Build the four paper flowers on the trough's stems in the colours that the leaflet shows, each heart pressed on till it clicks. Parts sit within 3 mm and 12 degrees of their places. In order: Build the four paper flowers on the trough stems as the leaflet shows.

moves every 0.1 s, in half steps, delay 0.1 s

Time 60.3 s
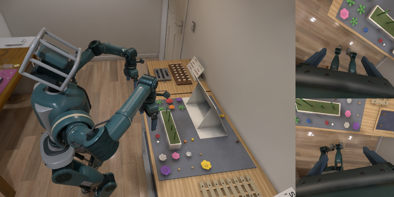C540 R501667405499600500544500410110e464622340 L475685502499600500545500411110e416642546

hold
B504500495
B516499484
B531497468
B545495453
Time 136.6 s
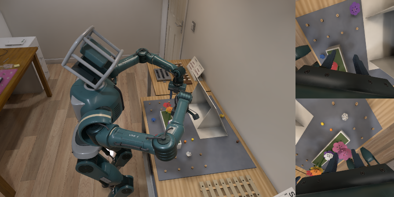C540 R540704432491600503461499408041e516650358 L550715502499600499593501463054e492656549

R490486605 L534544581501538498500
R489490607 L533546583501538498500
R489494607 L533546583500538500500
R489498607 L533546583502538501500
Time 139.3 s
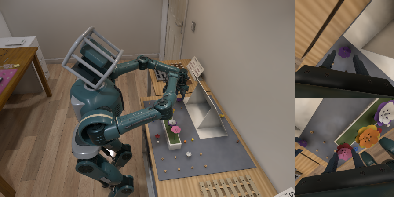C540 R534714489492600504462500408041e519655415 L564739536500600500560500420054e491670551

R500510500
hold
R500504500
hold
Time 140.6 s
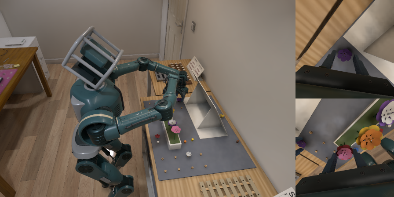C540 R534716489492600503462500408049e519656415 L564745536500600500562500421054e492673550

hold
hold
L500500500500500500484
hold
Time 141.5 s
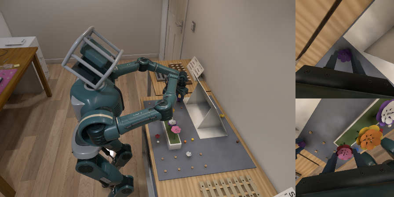C540 R534716489492600503462500408049e519656415 L564745536500600500562500421041e492673550

R500466496 L499462497
R501446474498506499500 L496434485
R499440445498512499493 L494414469
R499446419500518500500 L491410448
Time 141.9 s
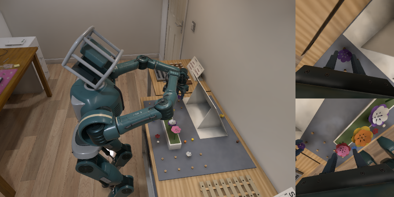C540 R534708486492600503459500409049e519653413 L563736534500600500562500421040e491670551

R499458401498522499500 L486416428e505452494
R497470394498526499500e505470391 L481428415
R495476390498526499500 L480438408
R496484386498526499500 L481448401
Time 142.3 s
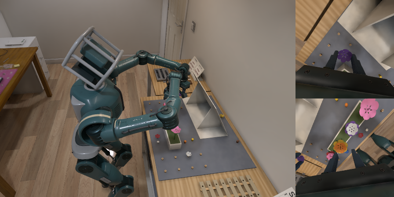C540 R534699465494600504445500417042e522646392 L560719519500600500562500421040e491660551

R498490387498526499500 L480456399
R498492387498526499500 L479460394
R496492386496526498500 L478466394
R497494385496526500500e462496400 L476472393
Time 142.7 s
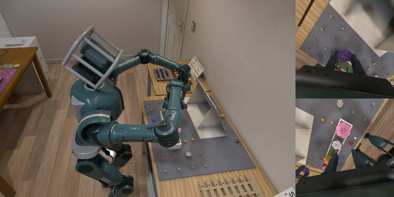C540 R533697442496600504430500428042e519644369 L556710498500600500562500421040e495655545

R498496387497526501500e455500401 L478474392
R498498387498526499500e449510403 L479478390
R496500386498526499500e444514409 L477482389
R498500387496526500500 L477486391
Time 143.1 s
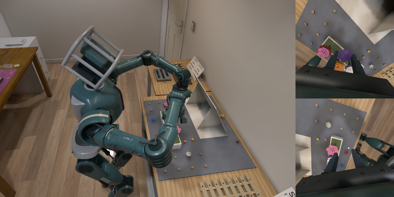C540 R533696421497600504419500441042e509645348 L552705478500600500562500421040e500652533

R498502387496526500500 L477488389
R498504387496526498500 L477494389
R496504386498526499500 L477498389
R496504386498526499500 L478506394
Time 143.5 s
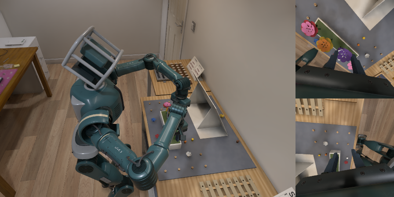C540 R532696395499600502409500459042e496649331 L546703452499600500562501421040e505650518

R497506389497526501500 L481512401
R498508392496524500500 L486520428
R498510398496524500500 L492524459
R499510423498518499500 L498520486
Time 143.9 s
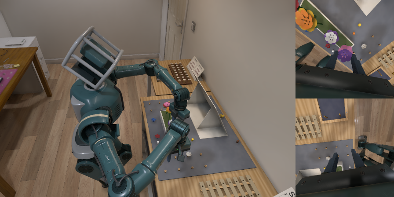C540 R531698374499600501403499475042e481656320 L542705435499600500562501421040e507651502

R500510452498512499500 L499514497
R500506476
hold
L500500500
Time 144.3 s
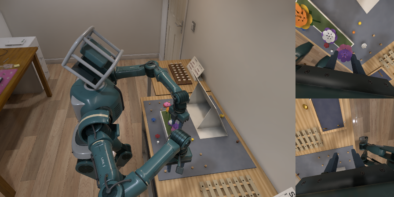C540 R531699362500600500401500484042e474660316 L542708433500600500562500421040e507653500

hold
hold
L500502500
L498506499
L498508499
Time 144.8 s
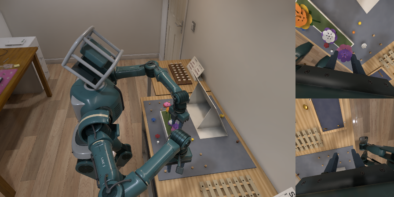C540 R531699362500600500401500484042e474660316 L542708433500600500562500421040e507653500

L500510500
L502510501
L500510500
L500510500
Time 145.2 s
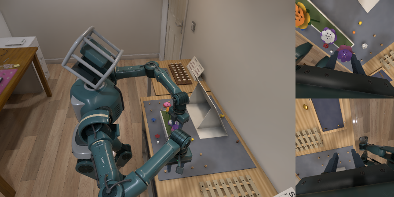C540 R531699362500600500401500484042e474660316 L542710433500600500562500421040e508654500

L500510500
L500510500
L500510500
L500508500
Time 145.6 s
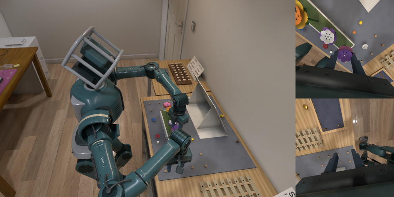C540 R531699362500600500401500484042e474660316 L542712433500600500562500421040e508655500

hold
hold
hold
L500500500500500500509
hold
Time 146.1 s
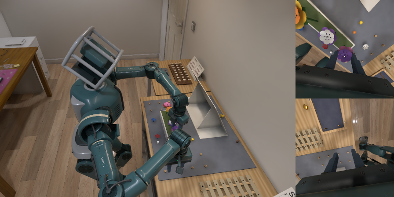C540 R531699362500600500401500484042e474660316 L542713433500600500562500421040e508655500

hold
hold
L500492500
L500478500
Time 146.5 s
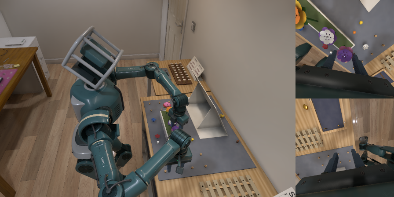C540 R531699362500600500401500484042e474660316 L542713433500600500562500421049e508655500

L491464505
L474456515
L450470528500498500493
L429496541e493482565
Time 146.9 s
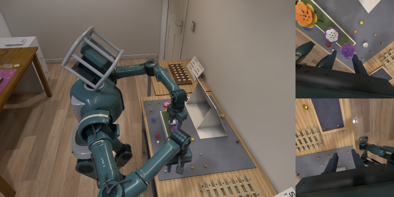C540 R531699362500600500401500484042e474660316 L539707434500600500561500421049e507652503

L423530544e493496565
L429560541
L441584533
L456594524
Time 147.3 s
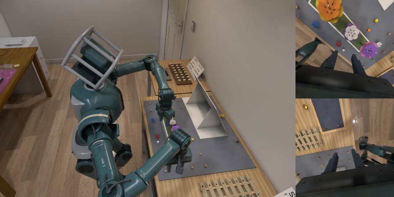C540 R531699362500600500401500484042e474660316 L525711443500600500562500422042e506651516

L471598516499498502500
L481598509
L489586506
L495560502
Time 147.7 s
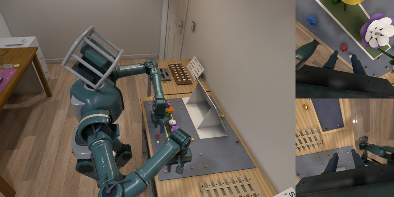C540 R531699362500600500401500484042e474660316 L518731446500600500563500422042e506661520

L500536500
L500520500
L500510500
hold
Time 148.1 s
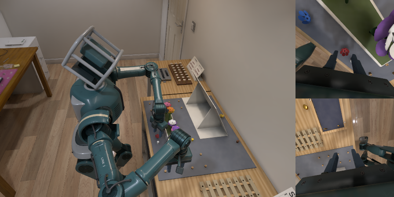C540 R531699362500600500401500484042e474660316 L517741447499600500563500422042e507666519

hold
L500500500
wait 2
L500504500500512500500
L500510500500520500500
L500514500500516500500
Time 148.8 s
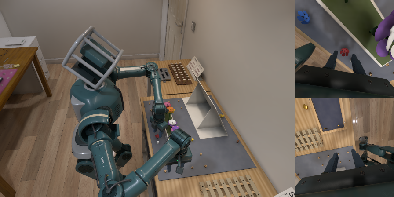C540 R531699362500600500401500484042e474660316 L517741447499600499561500421042e507666519

L500518500
L500520500
L500518500
L500512500
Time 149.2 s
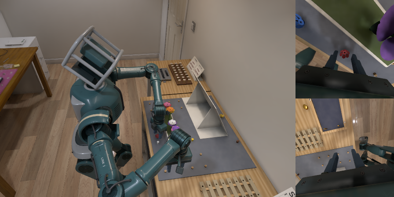C540 R531699362500600500401500484042e474660316 L517745447499600499555500416042e507668519

L500506500
hold
L500502500
L500500500500500500484
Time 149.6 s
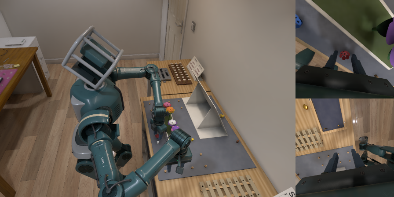C540 R531699362500600500401500484042e474660316 L517746447499600500555500416042e507669519

L500500500
hold
hold
hold
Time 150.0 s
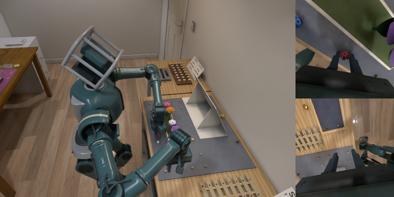C540 R531699362500600500401500484042e474660316 L517747447499600500555500416029e507669519

hold
L500486500
L500470500
L501444503500502500500
L502422505
L506406507500504500500
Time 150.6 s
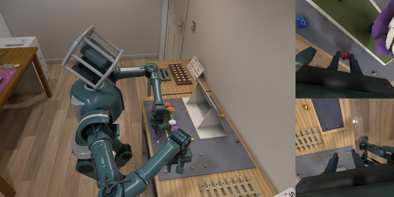C540 R531699362500600500401500484042e474660316 L517741447499600500555500416029e507666519

L508402510502506501500
L514402517502510501500
L520404524500512500500e486448522
L529410533500518500500e483454528
